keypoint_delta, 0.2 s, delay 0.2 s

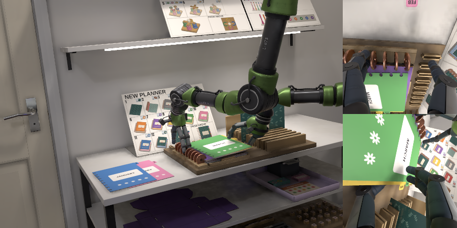R 228 449 1506, -73 54 41, -47 -84 27, 26, tips 0 -22 146, 12 21 147, -12 21 146. L -1 455 1518, 0 100 0, -36 0 93, 126, tips 0 72 145, 12 -71 147, -12 -72 147. Base. Camera 1295, -2 21 98, 100 8 0

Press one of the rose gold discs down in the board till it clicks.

R504500501497496502501503500t500502499i500500500m500500500 L500500500502500496499500504t500500500i500500500m500500499
